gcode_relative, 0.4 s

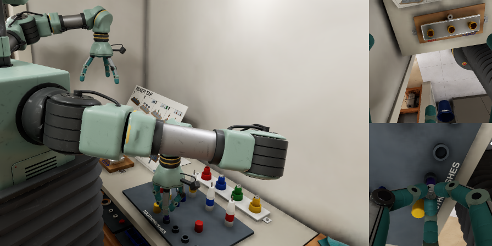R 324 -253 60, 0 0 -100, -83 56 0, 9, tips 0 -12 146, 12 7 145, -10 6 145. L 576 271 338, 0 0 -100, 0 -100 0, 142, tips 0 82 147, 71 -41 147, -71 -41 147. Base. Camera -285 -644 593, 81 47 -34, 52 -85 7

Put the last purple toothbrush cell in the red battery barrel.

T1 G91 G1 X26.0 Y1.6 Z66.0 A0.0 B0.0 C0.0 S0.0
T1 M100 (index) 0.0 1.1 0.6
